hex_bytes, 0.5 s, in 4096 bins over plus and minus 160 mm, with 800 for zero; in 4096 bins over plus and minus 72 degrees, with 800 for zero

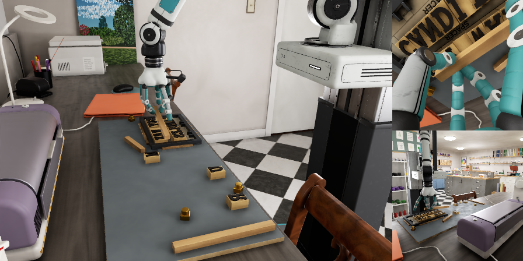R -136 337 1027, 0 100 -1, -95 -1 -30, 12, tips 0 -17 146, 89 -29 145, 7 11 146, -7 10 145, -91 -30 144. Base. Camera 436, 0 37 93, 100 -1 0

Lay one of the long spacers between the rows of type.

55D6E2856800800800FFF800800800800800800800800800800800800800800800800800800
